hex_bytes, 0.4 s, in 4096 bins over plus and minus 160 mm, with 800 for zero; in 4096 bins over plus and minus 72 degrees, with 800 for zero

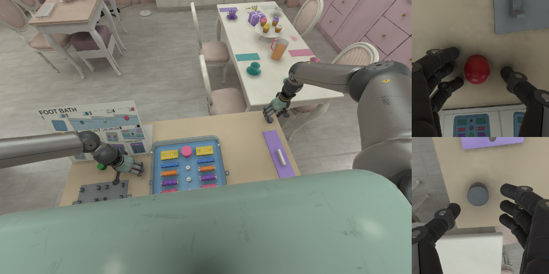R 392 719 521, -1 100 0, -99 -1 -12, 53, tips 0 -36 145, 23 34 147, 0 34 147, -23 34 147. L -377 762 210, 1 100 1, -100 0 8, 63, tips 0 37 145, 23 -35 146, 0 -44 146, -23 -30 146. Base. Camera 779, 0 88 47, 100 0 0

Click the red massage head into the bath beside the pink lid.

80080080080080080095F8008008008008008008008008008008008007F27F26F180380880F80A8007A980280083180080084B7FC800800800800800800
